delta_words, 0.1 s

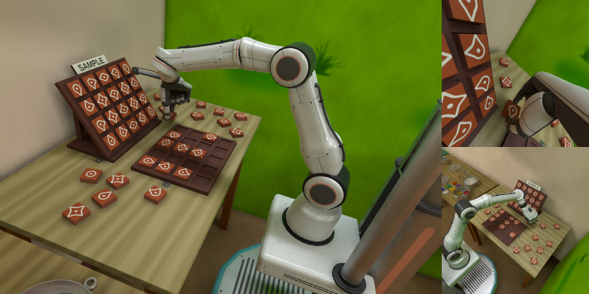R -138 542 1046, 1 100 3, 14 -3 99, 24, tips 21 35 177, 21 99 178, 9 61 97, -14 57 87, -30 57 78. Base. Camera 602, 8 55 83, 99 -14 0

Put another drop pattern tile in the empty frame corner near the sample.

R right 7 up 19 near 7 ccw 7 tipright 1 close 15t501513497i502488497m500500496r500501496l500501497
